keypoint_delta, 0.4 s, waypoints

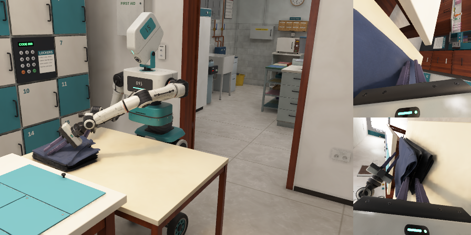R -533 677 1763, -15 42 -90, 6 91 42, 20. L -644 663 1544, -80 57 -17, -56 -82 -12, 15. Base. Camera 725, 1 29 96, 100 -3 0

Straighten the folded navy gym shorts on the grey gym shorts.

R495501490 L500500500497497499502505501 B500500500
